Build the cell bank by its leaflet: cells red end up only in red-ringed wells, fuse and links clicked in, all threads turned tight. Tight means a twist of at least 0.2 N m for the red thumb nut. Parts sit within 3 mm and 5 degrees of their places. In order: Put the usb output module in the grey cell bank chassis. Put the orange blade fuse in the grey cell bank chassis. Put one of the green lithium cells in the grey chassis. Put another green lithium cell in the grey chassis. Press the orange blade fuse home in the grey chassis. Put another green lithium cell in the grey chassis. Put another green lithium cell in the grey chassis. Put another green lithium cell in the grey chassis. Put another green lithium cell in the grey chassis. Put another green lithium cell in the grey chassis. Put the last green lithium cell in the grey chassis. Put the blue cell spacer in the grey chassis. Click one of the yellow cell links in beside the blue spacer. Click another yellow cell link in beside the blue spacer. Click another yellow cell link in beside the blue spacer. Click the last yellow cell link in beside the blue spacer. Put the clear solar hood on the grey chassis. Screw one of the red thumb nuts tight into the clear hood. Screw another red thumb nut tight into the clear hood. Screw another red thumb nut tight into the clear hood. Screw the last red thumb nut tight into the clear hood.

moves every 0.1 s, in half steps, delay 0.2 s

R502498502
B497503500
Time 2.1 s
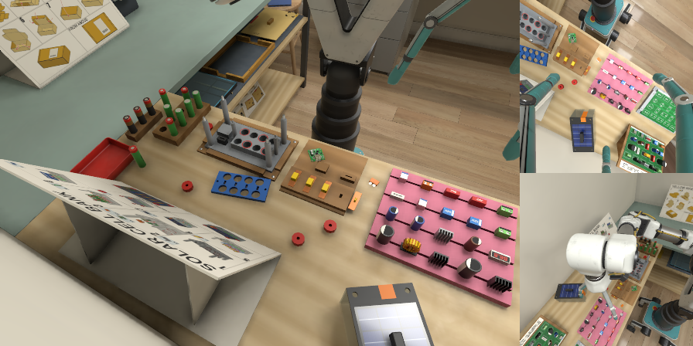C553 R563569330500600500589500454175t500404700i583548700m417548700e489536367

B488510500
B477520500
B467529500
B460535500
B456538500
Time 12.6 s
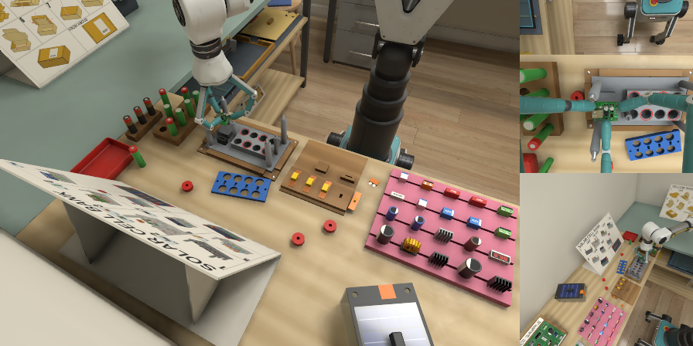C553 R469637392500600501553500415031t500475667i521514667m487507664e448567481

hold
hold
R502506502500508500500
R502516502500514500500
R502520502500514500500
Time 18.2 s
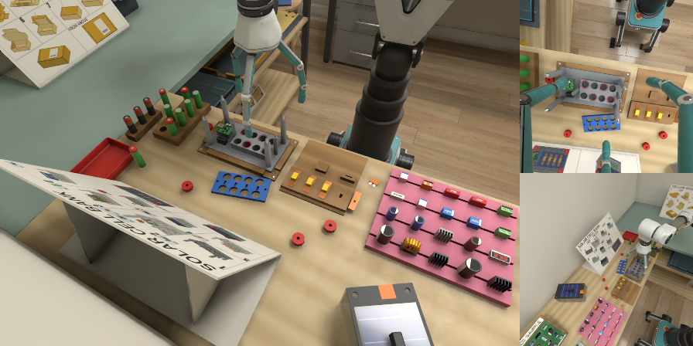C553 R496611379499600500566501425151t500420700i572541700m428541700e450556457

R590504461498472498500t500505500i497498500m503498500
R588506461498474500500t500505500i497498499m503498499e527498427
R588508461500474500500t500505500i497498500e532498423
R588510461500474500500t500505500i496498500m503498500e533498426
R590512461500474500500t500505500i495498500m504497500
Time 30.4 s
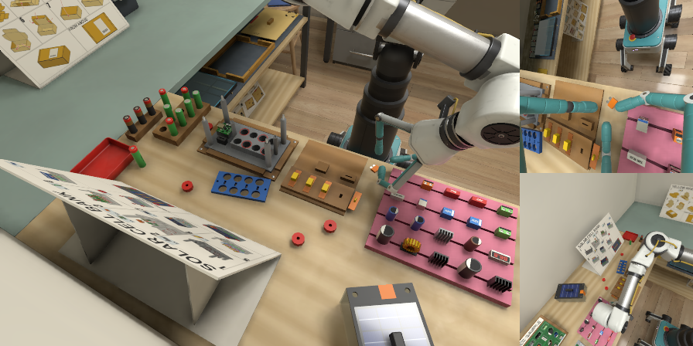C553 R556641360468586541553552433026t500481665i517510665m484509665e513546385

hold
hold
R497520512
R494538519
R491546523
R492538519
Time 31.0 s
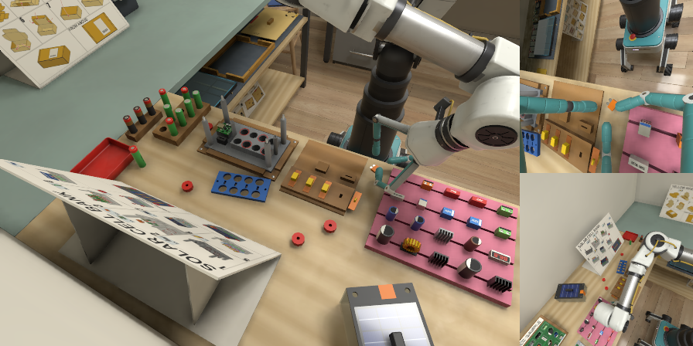C553 R556642361468586541553552433031t500478667i519511667m482511667e512547386

R496522514
R499510508
hold
hold
Rt500502500i498499501m501499501
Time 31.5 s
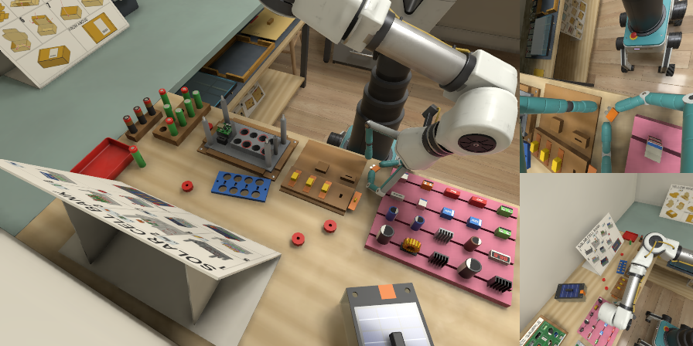C553 R554649364468586540553552433030t500478667i519511667m482511667e509551386

R502504502t500508500i494497501m506497501
Rt500501500i500500501m500500501
Rt500503499i496499499m504499499
Rt500504498i495498498m505498498
Ri495498499m505498499
Rt500503499
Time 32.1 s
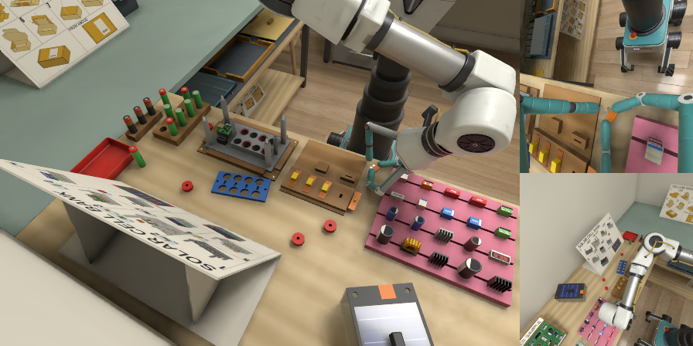C553 R554650364468586540553551433022t500482667i515508666m485508666e509551386

hold
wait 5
R502492502
R502482502e502486502
R502460502
R500442500494504501500
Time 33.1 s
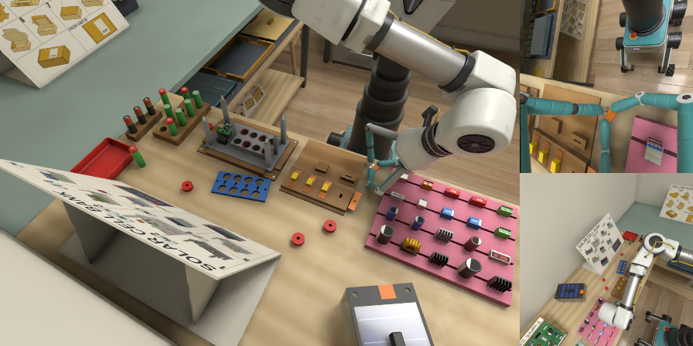C553 R554650364468586541553552433017t500487665i515506667m485506666e509551386

R491438495465522510500
R477444491432542516500
R467458488403562516500
R463472487386574510500
R462484485381578499500
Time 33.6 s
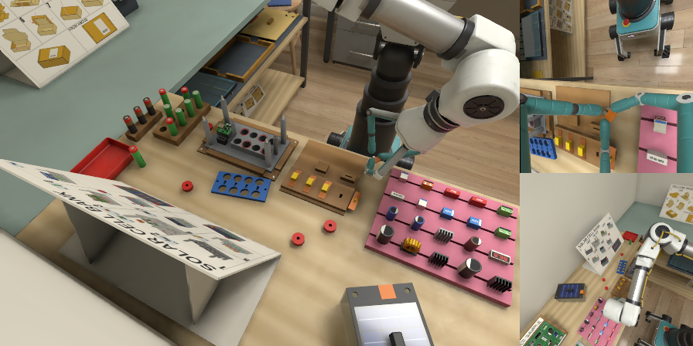C553 R551640362467591525540537417017t500487665i515506667m485506667e505541390

R464494485378578489500
R464502485380574477500
R467508486381570465500
R477522487403554466500e426608513
R485538490433534471500e439628506
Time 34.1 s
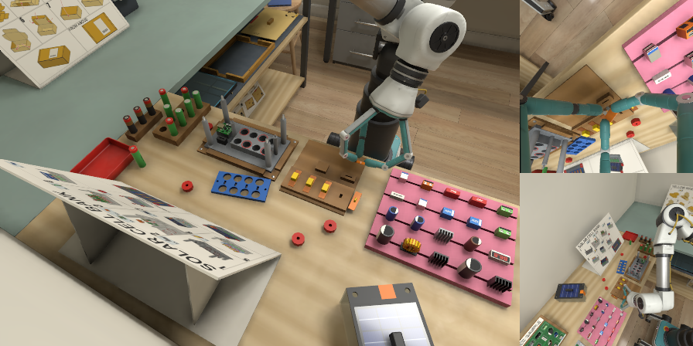C553 R542638354466587465489460409017t500487665i515506667m485506667e492529402

R495536493464518483500e462604501
R499522496e477564503
Re490528503
hold
hold
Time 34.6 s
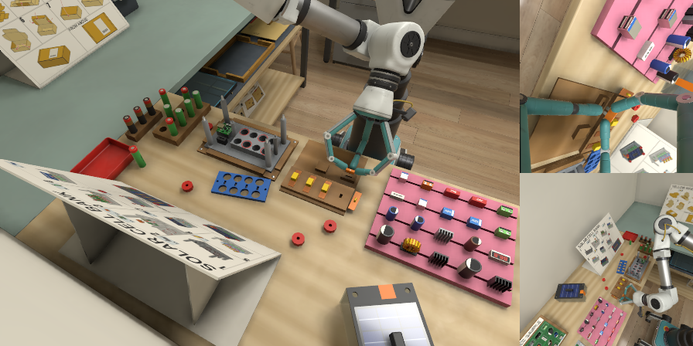C553 R539643351468575442465434434017t500487665i515506667m485506667e481548404

hold
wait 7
R502502498500500502500e496512501
R500504496e494524503
R500508496e489534505
R500508498e487536506
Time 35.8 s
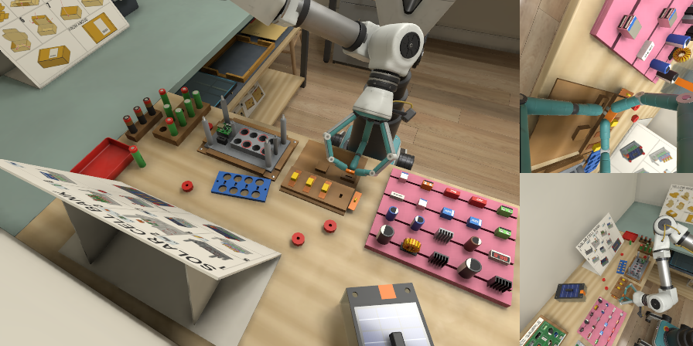C553 R539644351468574441465433434017t500487665i515506667m485506667e481549403

Re489530507
R502502500
hold
R504500502
hold
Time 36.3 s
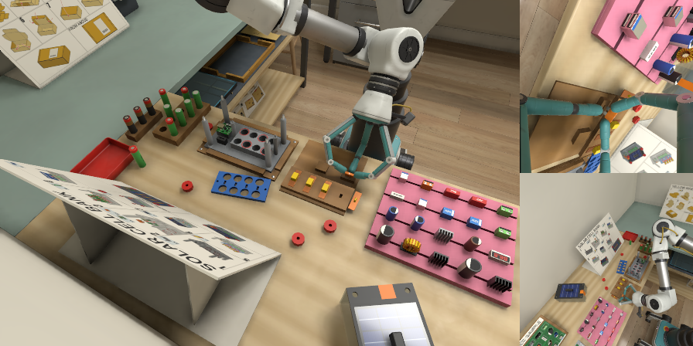C553 R539645350468574441465433434017t500487665i515506667m485506667e479555404

R503500504
R503500504500498500500
R504500502500494500500
hold
R500498498
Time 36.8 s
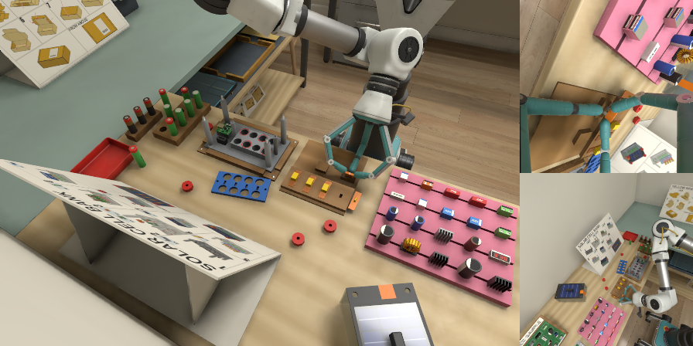C553 R539646351468574441465433434017t500487665i515506667m485506667e479556404

R500498498500506500500
R502498498500514500500
hold
R506500503
R503500504500500502500
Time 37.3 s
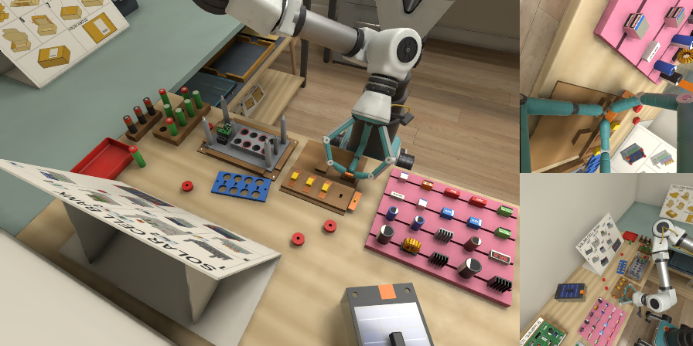C553 R538646350468574441465433435017t500487665i515506667m485506667e479556404

R503500504500494502500
R502500502
R502502500
R502502500
hold
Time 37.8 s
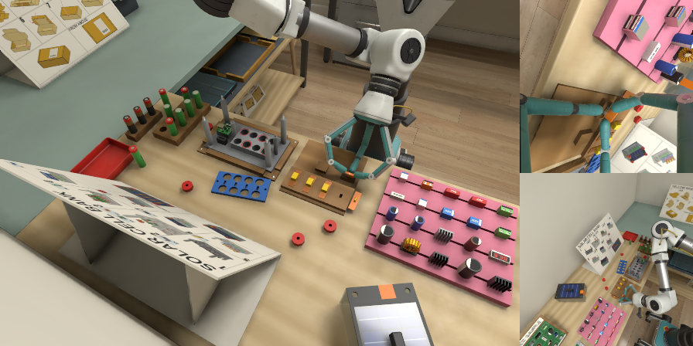C553 R539646351467574442464433435017t500487665i515506667m485506667e480557403

hold
hold
hold
hold
hold
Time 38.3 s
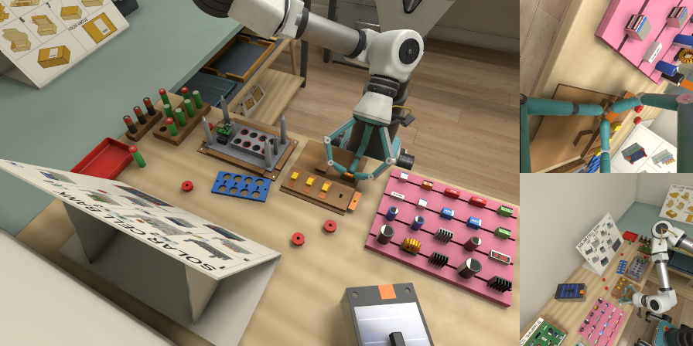C553 R539646351467574441465433435017t500487665i514507667m485506667e480557403

hold
hold
hold
R502496500
R502492500e496488503
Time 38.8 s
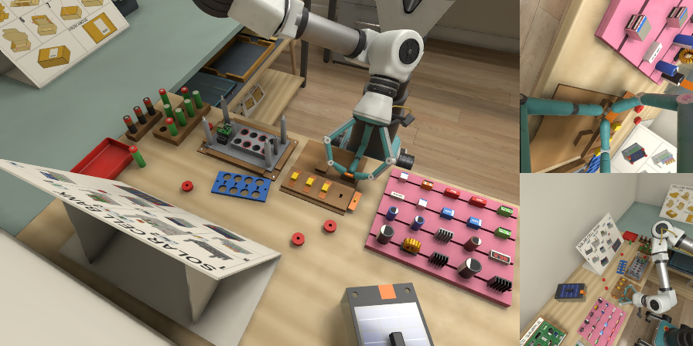C553 R539646351467574441465433435017t500487665i514507667m485506667e480557403

R502486498
R502482500
R502484500500500500500
R502488500
hold
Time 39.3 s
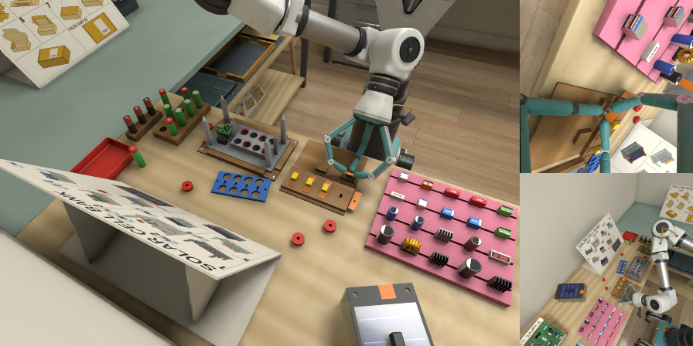C553 R539645351467574441465433435017t500487665i515506667m485506667e480555403

hold
hold
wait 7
R502502500503498506500
R502506502507496511500
R504508502
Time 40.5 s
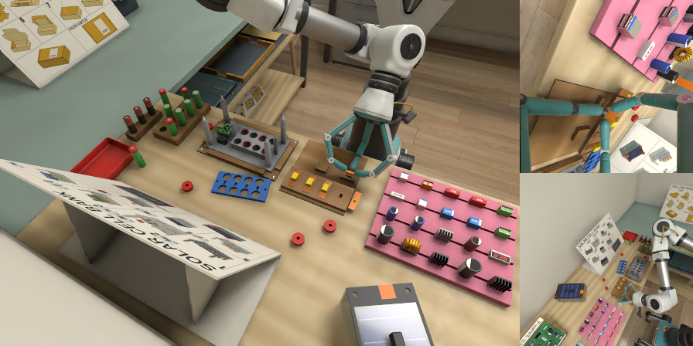C553 R539644350467574442465433435017t500487665i515506667m485506667e480554404

R504506502
R503506504502498502500
R503504504
hold
R504500500
